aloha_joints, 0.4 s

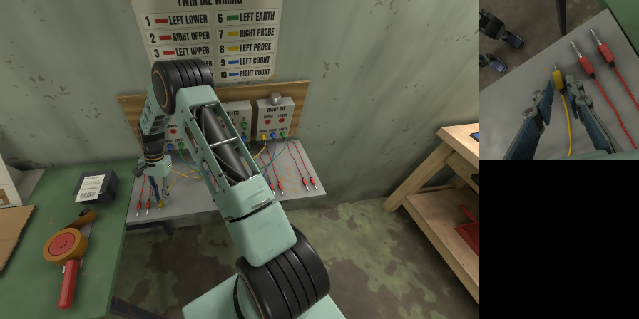R joints 1 58 13 84 3 50 -136, 528 139 34, -22 20 -95, 63 78 2, 23. Torso joints 414. Camera -11 96 749, 58 -34 -74, -50 -87 0
[0.009, 1.019, 0.234, 1.465, 0.045, 0.870, -2.365, 0.17, 0.414]

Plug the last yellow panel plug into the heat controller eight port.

[-0.003, 1.035, 0.217, 1.458, 0.061, 0.859, -2.378, 0.00, 0.414]
